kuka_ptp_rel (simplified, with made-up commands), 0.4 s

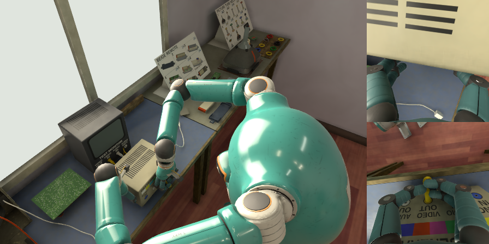R joints 93 35 -78 112 73 -87 34, 380 -6 34, 2 -1 -100, 45 89 0, 0, tips 0 -11 131, 12 1 130, -12 9 131. L joints 92 53 -74 94 -93 67 -137, 536 86 59, 6 -26 -96, -95 28 -13, 90, tips 0 54 145, 12 -53 146, -12 -53 147. Torso joints 417. Base. Camera 194 535 967, 15 -69 -71, -98 -21 0

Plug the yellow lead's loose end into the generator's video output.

R: PTP_REL {A1 -0.08, A2 -0.31, A3 -0.13, A4 0.57, A5 -0.25, A6 -0.18, A7 0.85}
L: PTP_REL {A1 0.00, A2 0.04, A3 0.00, A4 0.07, A5 -0.01, A6 -0.01, A7 0.03}
L: GRIP(90.4)
